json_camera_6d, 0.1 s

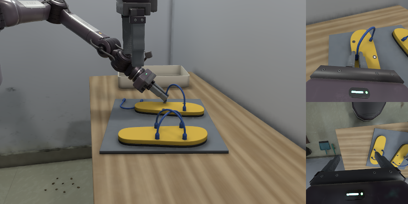R -40 -95 526, -1 93 36, -23 -35 91, 110. L 44 -21 1026, 77 63 5, -26 38 -89, 11. Base. Camera 1221, 1 -94 -35
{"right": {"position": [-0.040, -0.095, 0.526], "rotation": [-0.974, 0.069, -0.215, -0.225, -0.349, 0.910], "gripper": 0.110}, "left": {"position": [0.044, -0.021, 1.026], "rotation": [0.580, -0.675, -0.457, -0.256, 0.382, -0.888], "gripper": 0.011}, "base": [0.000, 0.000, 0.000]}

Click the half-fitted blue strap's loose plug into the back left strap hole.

{"right": {"position": [-0.039, -0.095, 0.527], "rotation": [-0.974, 0.067, -0.215, -0.225, -0.349, 0.910], "gripper": 0.110}, "left": {"position": [0.040, -0.008, 1.033], "rotation": [0.540, -0.727, -0.424, -0.263, 0.333, -0.906], "gripper": 0.000}, "base": [0.000, 0.000, 0.000]}
